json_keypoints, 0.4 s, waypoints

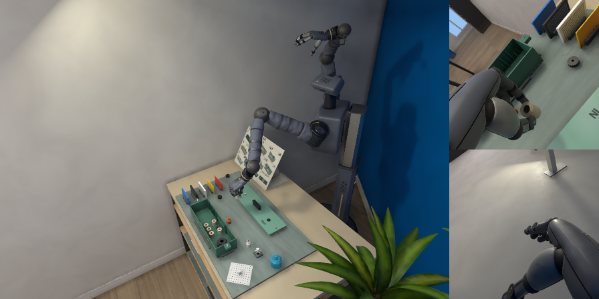R 222 8 826, 68 7 -73, 59 54 60, 96, tips 15 -12 123, 21 106 124, 4 106 125, -13 107 122, -28 104 102. L 403 606 133, 1 -1 -100, -78 -62 0, 10, tips 15 -27 124, 15 -61 125, 7 -44 63, -10 -41 57, -22 -41 51. Base. Camera -243 1629 1219, 47 -70 -53, -86 -51 -10
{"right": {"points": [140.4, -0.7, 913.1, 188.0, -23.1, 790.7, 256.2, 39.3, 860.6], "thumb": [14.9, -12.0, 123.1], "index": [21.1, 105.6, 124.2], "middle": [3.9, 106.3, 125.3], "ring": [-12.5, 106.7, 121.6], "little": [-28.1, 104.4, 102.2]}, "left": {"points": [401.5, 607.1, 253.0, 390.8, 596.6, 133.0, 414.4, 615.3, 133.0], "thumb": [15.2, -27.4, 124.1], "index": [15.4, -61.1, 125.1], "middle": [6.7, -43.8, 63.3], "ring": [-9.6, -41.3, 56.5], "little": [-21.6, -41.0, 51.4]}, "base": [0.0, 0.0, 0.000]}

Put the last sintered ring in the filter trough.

{"right": {"points": [141.0, 0.0, 913.7, 187.6, -23.4, 791.1, 256.5, 39.3, 860.2]}, "left": {"points": [414.1, 675.9, 265.2, 410.0, 665.9, 145.3, 417.9, 684.3, 145.1], "thumb": [16.3, -40.1, 121.1], "index": [17.0, -49.3, 121.2], "middle": [6.6, -44.8, 62.6], "ring": [-10.6, -43.2, 55.7], "little": [-21.6, -41.9, 50.4]}, "base": [0.1, 0.0, -0.001]}
